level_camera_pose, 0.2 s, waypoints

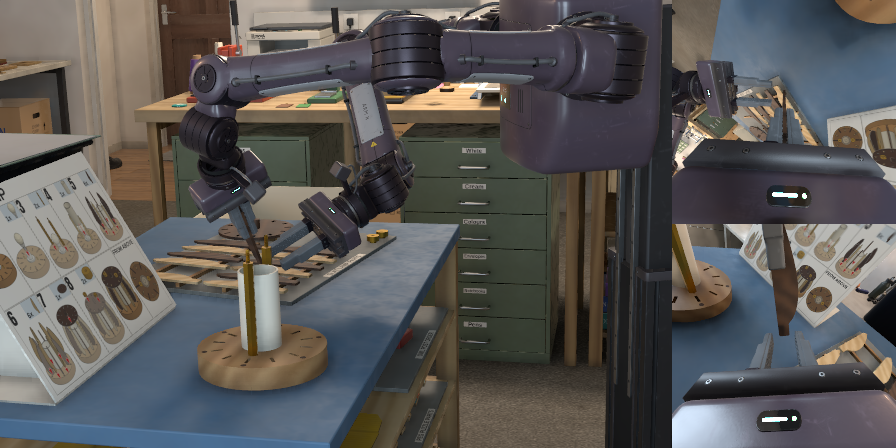R -105 479 1758, -83 42 -37, -53 -40 75, 31. L -154 414 1688, 17 81 56, -83 42 -36, 4. Base. Camera 574, -1 24 97, 100 4 0
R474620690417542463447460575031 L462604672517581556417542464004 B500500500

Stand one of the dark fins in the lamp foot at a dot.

R470620700420549464449477583031 L466603665517587546404526486000 B499500500
